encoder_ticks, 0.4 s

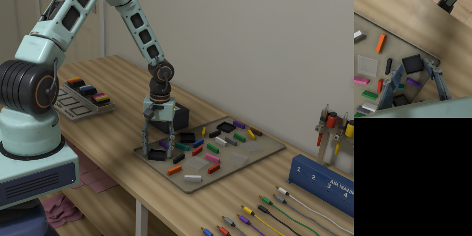R joints -32 46 -22 112 35 28 -63, 465 109 792, 0 0 -100, -74 67 0, 65. Torso joints 368. Base. Camera -236 -904 1533, 54 71 -45, 81 -58 6
1683,2577,1798,3322,2446,2368,1329,65,368,0,0,2048

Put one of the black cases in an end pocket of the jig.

1683,2577,1798,3322,2446,2368,1329,49,368,0,0,2048
